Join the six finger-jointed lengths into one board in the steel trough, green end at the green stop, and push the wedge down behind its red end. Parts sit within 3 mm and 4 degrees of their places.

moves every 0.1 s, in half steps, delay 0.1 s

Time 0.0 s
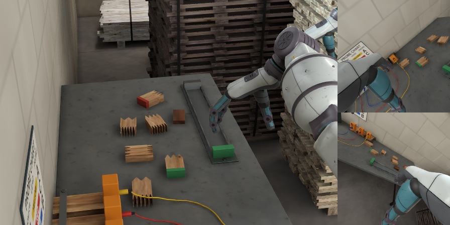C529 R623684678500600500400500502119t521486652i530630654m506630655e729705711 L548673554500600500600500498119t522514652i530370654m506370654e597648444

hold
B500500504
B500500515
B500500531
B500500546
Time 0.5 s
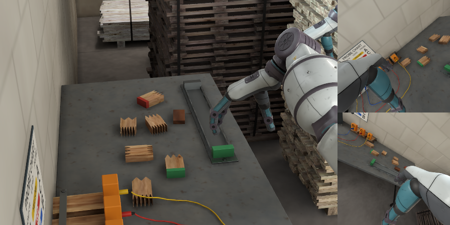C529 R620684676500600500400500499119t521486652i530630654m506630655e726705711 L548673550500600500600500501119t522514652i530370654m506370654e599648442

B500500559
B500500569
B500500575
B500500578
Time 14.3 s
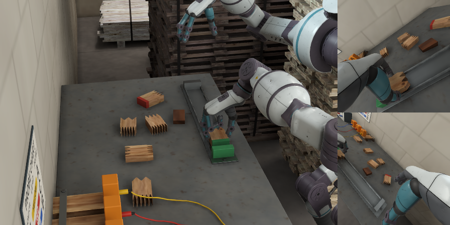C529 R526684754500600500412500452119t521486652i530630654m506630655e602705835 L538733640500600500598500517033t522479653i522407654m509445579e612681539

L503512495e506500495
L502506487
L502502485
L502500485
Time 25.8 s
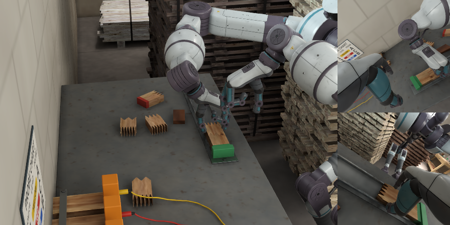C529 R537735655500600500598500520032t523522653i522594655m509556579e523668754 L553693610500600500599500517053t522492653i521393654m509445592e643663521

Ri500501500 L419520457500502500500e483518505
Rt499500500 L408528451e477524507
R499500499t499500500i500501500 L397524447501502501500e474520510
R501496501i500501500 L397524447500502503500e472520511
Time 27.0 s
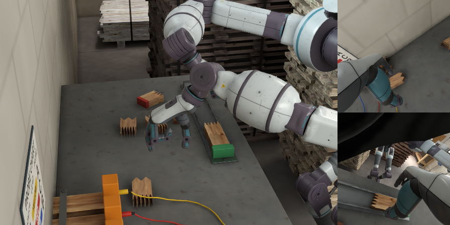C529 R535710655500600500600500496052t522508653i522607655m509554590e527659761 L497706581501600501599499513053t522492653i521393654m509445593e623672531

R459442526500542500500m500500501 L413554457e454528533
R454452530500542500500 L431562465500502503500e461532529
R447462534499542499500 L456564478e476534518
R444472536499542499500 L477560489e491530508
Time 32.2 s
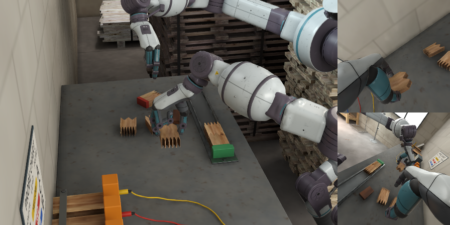C529 R481693691500600500529500404053t521508653i521608655m509554593e544658794 L498712614499600500599501514033t521479653i522407655m509445580e611673540

L552500609e467490532
L552500609501498499500e465492533
L552498609e461490540
L553502608e458492546
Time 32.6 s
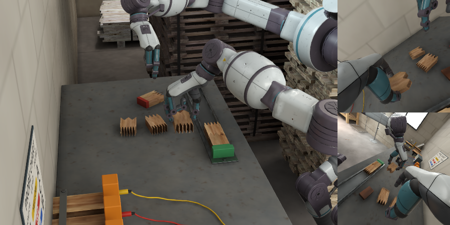C529 R481693691500600500529500404053t521508653i521608655m509554593e544658794 L509712636499600500599501516033t521480653i522407655m509445580e605671546

L552500609499498499500e454488551
L553502608e451490559
L552506609e451492562
L550510608500498500500e451496568
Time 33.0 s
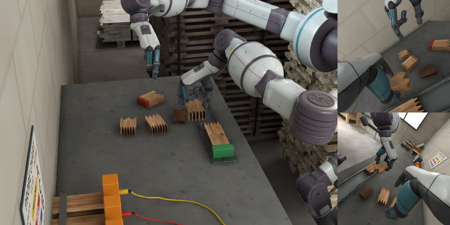C529 R481693691500600500529500404053t521508653i521608655m509554593e544659794 L518712655500600500599500517033t521480653i522407655m509445580e596670556

L549522601e454502568
L543534590e460510560
L533546567e470518548
L520554541e481528530
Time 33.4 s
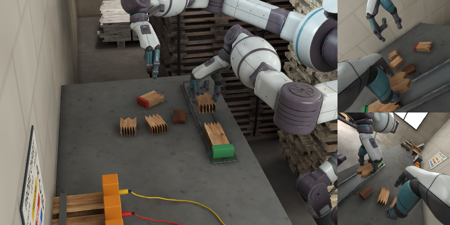C529 R481693691500600500529500404053t521508653i521608655m509554593e544659794 L529717677499600499598501518033t521480653i522407655m509445580e587670569

L509544516501500499500e492526512
L501524504
hold
hold
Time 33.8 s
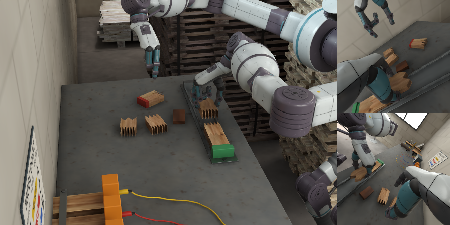C529 R481693691500600500529500404053t521508653i521608655m509554593e544659794 L530724681500600500598500518033t522480653i522407655m509445580e584674573

hold
L501512499
L503524497
L503536497
L501536499
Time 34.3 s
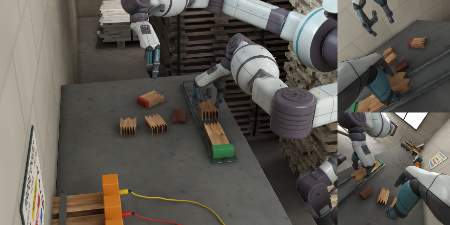C529 R481693691500600500529500404053t521508653i521608655m509554593e544659795 L531727681500600500598500518033t522480653i522407655m509445580e584676573

L501534501e500516500
L500528500e502510496
L502518496
L503512492
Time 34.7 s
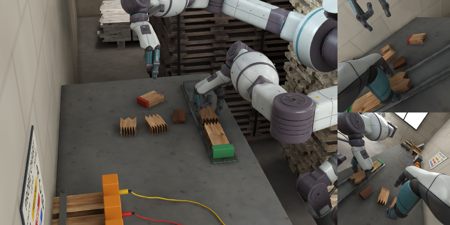C529 R481693691500600500529500404053t521508653i521608655m509554593e544659794 L531734681500600500598500518033t522480653i522407655m509445580e584679573

L504506483
L503502479
L503500479
L502500485
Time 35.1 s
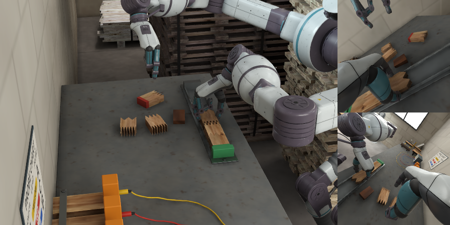C529 R481693691500600500529500404053t521508653i521608655m509554593e544659795 L531735678500600500598500518033t522480653i522407655m509445580e586681570

L503500489
L503500492
L500500494
hold
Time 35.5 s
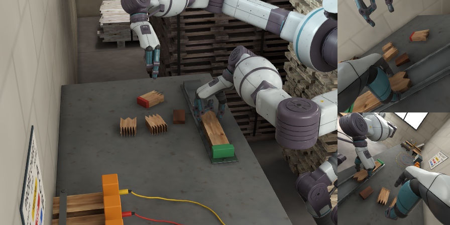C529 R481693691500600500529500404053t521508653i521608655m509554593e544659795 L532735675500600500598500518033t522479653i522407655m509445580e587681568

hold
hold
R484508482500520506500 L500502494t501488498i502512498
R468516464499542511500 Lt499500500i500501500
R461520457498556515500 Lt500501500i500499500
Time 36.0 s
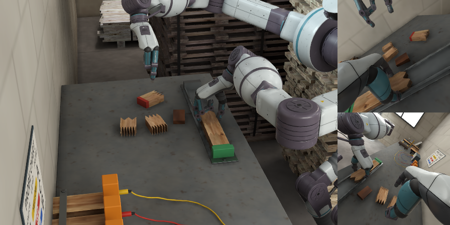C529 R480693690499600500525500403053t521508653i521608655m509554593e544658795 L532735675500600500598500518033t522480653i522407655m509445580e588681568

R464518457498560518500 L500502497
R467518460500564518500 Lt499500500i499499500
R470520463502564520500e503488500 L500496500t499500500
R471522464504562520500e496488490 L500472500t500504500i500495500m500500501e500478500
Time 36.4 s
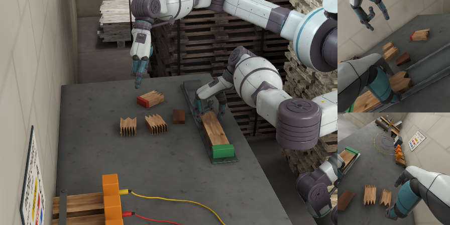C529 R472697682489599503485501401053t521508653i521608655m509554593e545657796 L532735675500600500598500518037t523482653i522405655m509445580e588681567

R472524466506562519500e489484478 L500442500t499508500i500490500m500501506e500462500
R475524466509562519500e480474462 L500412500t499510500i500489500m500500507e500448500
R476526467509564519500e473470449 L502398496i500492500m500500508e503444497
R475532469512564516500e466470431 L502390485t500503500m500500507e510440491
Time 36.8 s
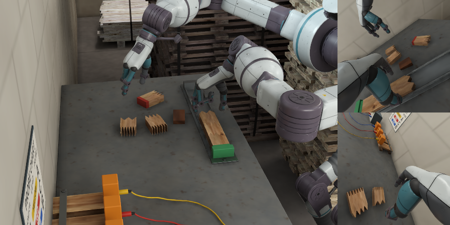C529 R465703675481597516440502420053t521508653i521608655m509554593e543653791 L532723675500600500598500518050t521491653i521395655m509445586e588675567

R475536469513562515500 L504390472e518438481
R478542472515562514500 L507400451m500500503e530448465
R479546473516564512500 L510412430e544456447
R480552478519564510500 L514432410m500500501
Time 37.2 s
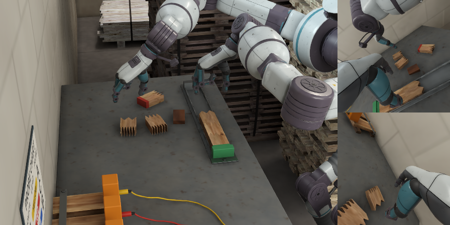C529 R461711670484594532412501453053t521508653i521608655m509554593e535647775 L533702668500600500598500518053t521492653i521393655m509446592e591663564

R483558481519560507500 L517454399
R488562487515548505500 L517474396
R493558493511532503500 L516488403e569506428
R497540500505516503500 L513496421
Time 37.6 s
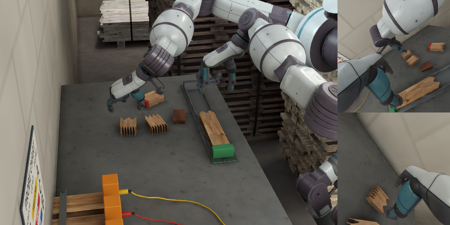C529 R458722667496589545401501489053t521508653i521608655m509554593e527646754 L537693648500600500598500518053t521492653i521393655m509446593e603661549

R499514501503506503500 L511498440
L508500466
hold
hold
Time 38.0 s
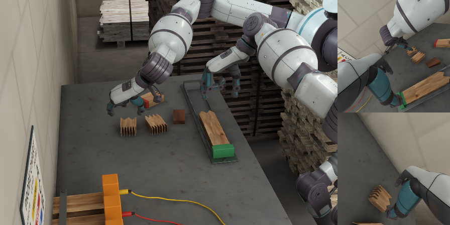C529 R458725667497588547400500493053t521508653i521608655m509554593e526647749 L539692637500600500598500518053t521492653i521393655m509446593e613662539

R500502500
hold
R503510500t500503500i500498500
R505528503t500507500i500495500
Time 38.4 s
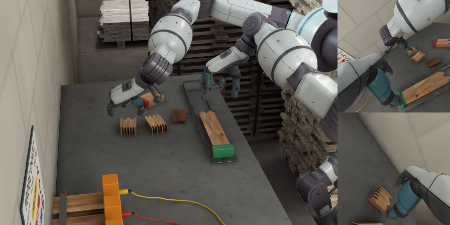C529 R458726667497588547400500493053t521508653i521608655m509554593e526647749 L538693637500600500598500518053t521492653i521393655m509446593e613662539

R507546505t500510500i500491500
R504552504t500511500i500490500e492530497
R501546501t500510500i501489500
R500532500t500509500i501494500
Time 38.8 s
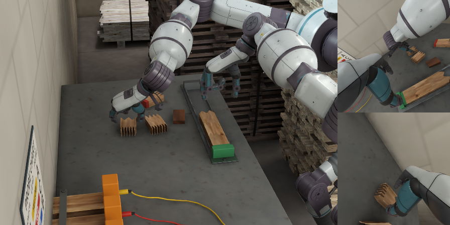C529 R459734668497588547400500493036t521519653i521598655m509554593e525650749 L538693637500600500598500518053t521492653i521393655m509446593e613662539

R501516499t501502499i501495499m500500499
Rt501504499i500494499m500500497
Rt502507499i501490499m500500496
Rt501509499m500500496
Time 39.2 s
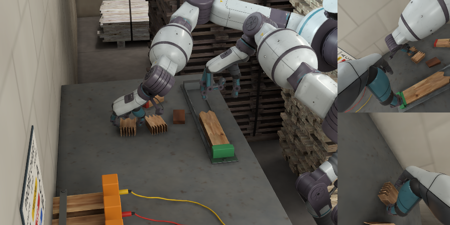C529 R459737668497588547400500493034t521520653i521595654m509554591e524653748 L539692637500600500598500518053t521492653i521393655m509446593e613662539

Rt501510499i501490499m500500496
Rt501511499i501489499
Rt501512499i501488499m500500498
Rt502513498i502487498m500500498
hold
Rt502515498i502485498m500500498
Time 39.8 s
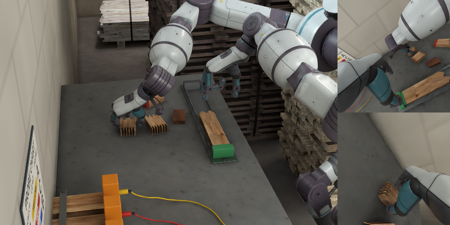C529 R459737668497588547400500493032t521521653i521594655m509555585e524653748 L539693637500600500598500518053t521492653i521393655m509446593e613662539

hold
R500498500t502517498i502483498m500500498
R500476500
R501450501500498500500t502518497i503481497m500501498
R510426505500478500500t501519497
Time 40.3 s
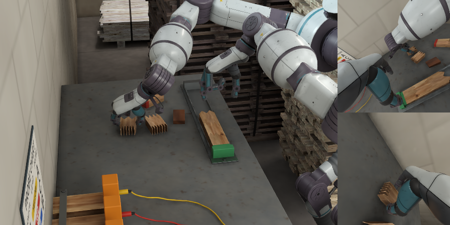C529 R459734668497588547400500493032t522521653i521594655m509555583e525652749 L538693637500600500598500518053t521492653i521393655m509446593e613662539

R522422510499458499500t501520497i502480496
R533430516499444499500t501521496i502479495m500500499
R540444521499440499500t502522496i503478496e539498610
R547460523499438499500t502523496i503477496m500500498
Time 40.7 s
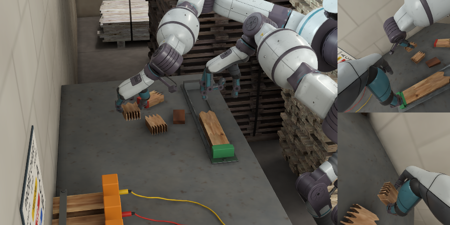C529 R462721669486588545405500470033t522521653i521593655m509555581e530645761 L539693637500600500598500518053t521492653i521393655m509446593e613662539

R549470526499438499500
R551476527499438499500
R551482527499440499500
R551486527499440499500
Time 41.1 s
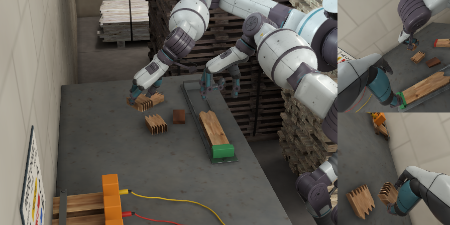C529 R472714674466588533430500429032t522521653i521593655m509555579e539648783 L538693637500600500598500518053t521492653i521393655m509446593e613662539

R549490526499438499500e554544591
R548494527499438499500
R545498527499438499500
R545498527497438497500
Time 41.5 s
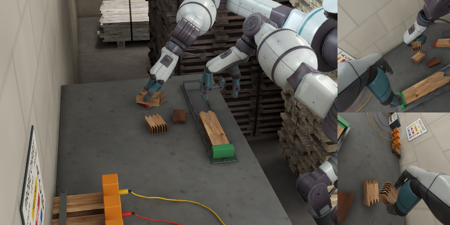C529 R481712678456588519461500408032t522521653i521593655m509555579e550656800 L538693637500600500598500518053t521492653i521393655m509446593e613662539

R545500527499438496500
R542500527500438497500
R542500527499438499500
R541500528499440499500
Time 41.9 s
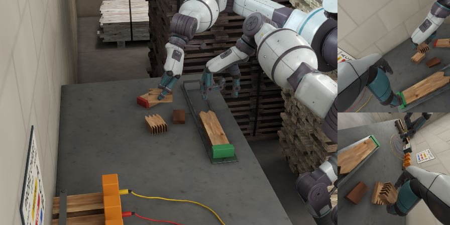C529 R490712683452588499503500400032t522521653i521593655m509555579e559663812 L539693637500600500598500518053t521492653i521393655m509446593e613662539

R541500528499440496500
R541500525500438497500
R541502525500438497500
R541502525500438497500
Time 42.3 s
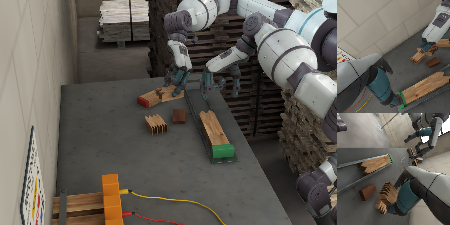C529 R499711687457588479543500410032t522521653i521593655m509555579e564668817 L538693637500600500598500518053t521492653i521393655m509446593e613662539

R541502525502438496500
R541502525500438497500e486502491
R541504525501438499500
R544508525503438497500
